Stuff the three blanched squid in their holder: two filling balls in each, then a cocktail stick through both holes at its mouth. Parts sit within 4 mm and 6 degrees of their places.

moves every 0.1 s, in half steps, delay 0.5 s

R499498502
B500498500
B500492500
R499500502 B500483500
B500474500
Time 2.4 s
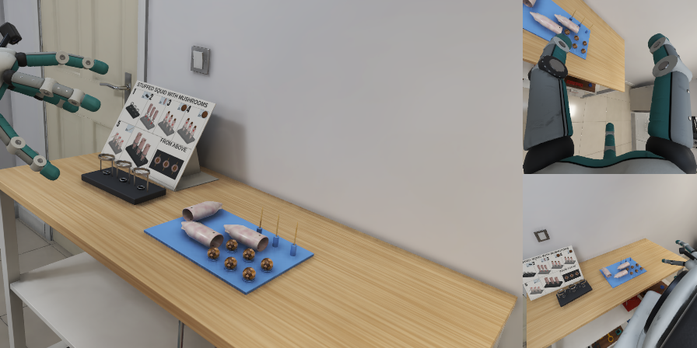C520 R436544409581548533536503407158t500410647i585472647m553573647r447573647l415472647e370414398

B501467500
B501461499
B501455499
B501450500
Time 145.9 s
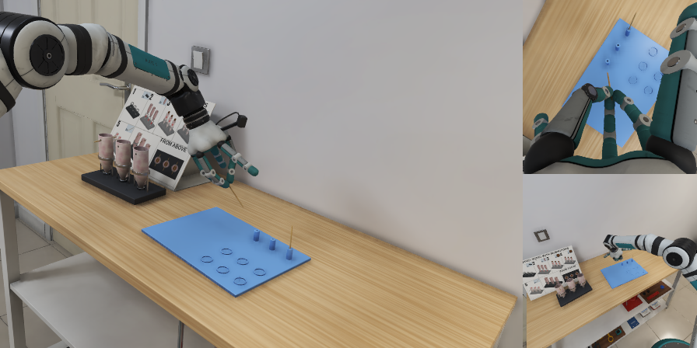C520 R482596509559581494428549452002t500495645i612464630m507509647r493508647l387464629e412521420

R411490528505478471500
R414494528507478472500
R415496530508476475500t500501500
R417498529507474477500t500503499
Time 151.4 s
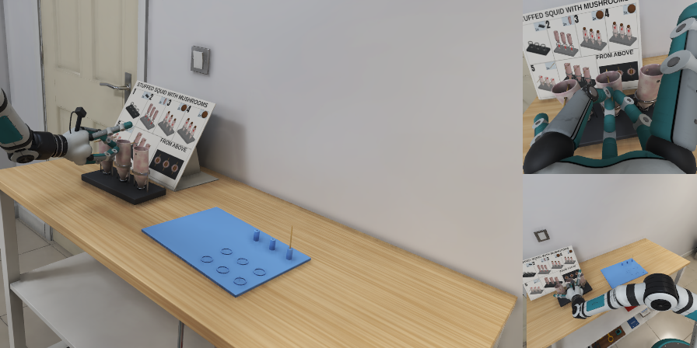C520 R404603565565516574526587459002t500496645i612464630m507509647r493509647l387464629e375536434

Rm501501500
Rt500499500i500500501r499501500
Rm501501500r499501500
Rt500497500m502503500r498503500
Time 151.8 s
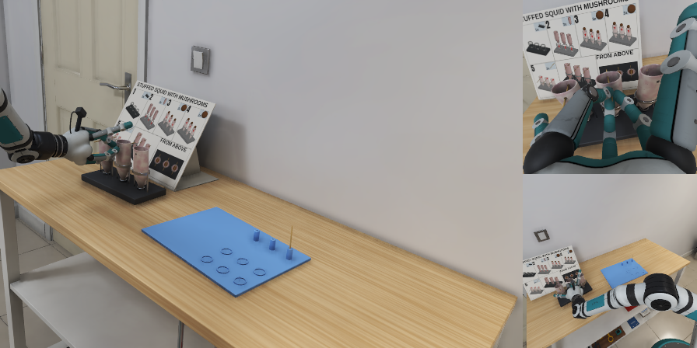C520 R404603565565516574526588459002t500495645i612464630m507509647r493509647l387464629e375536434

Rt500494501i500499500m501502500
Rt500493501r499501499
Ri502499498
Rt500497501m500500499
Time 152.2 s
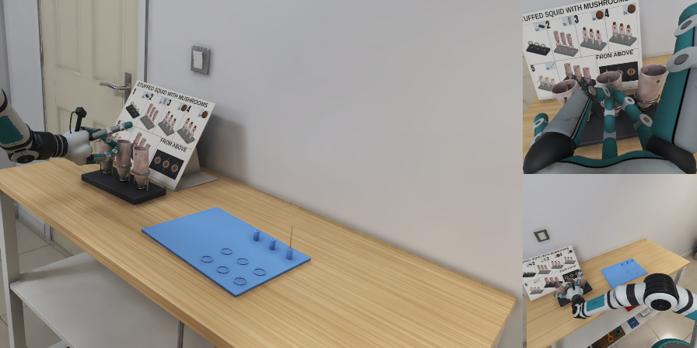C520 R404603565565516574526588459004t500495645i612464630m508510647r493510647l387464629e375536434

hold
Rr500500501
hold
hold
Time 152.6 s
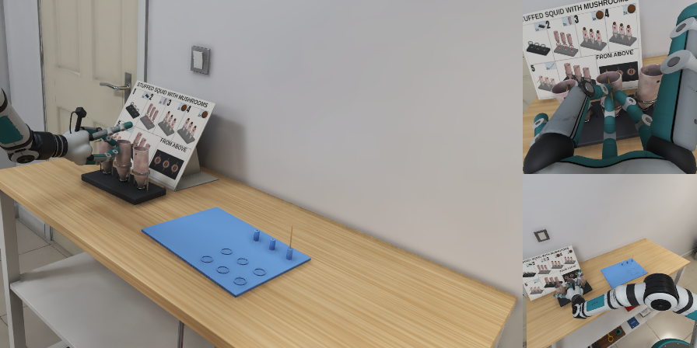C520 R404603565565516574526588459011t500488646i612463630m509512647r491512646l387464629e375536434

R487496467500502500500t500496500m502503500r498503500
R480496435497504501500t500495500m502504500r498504499
R513494422490514502500r498504500
R556498425482524505500
R581500428480530508500
R586498430480532510500
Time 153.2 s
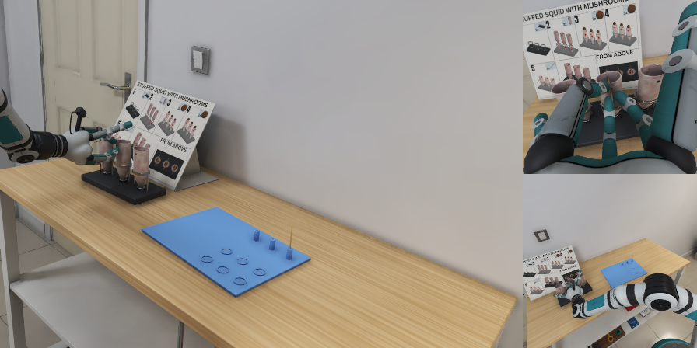C520 R402603560565516574525587459015t500485646i612463630m509513646r490512647l387464629e374534433

R588496431480532510500
R587496433481532513500
R589496434482532516500
R592496437483532516500
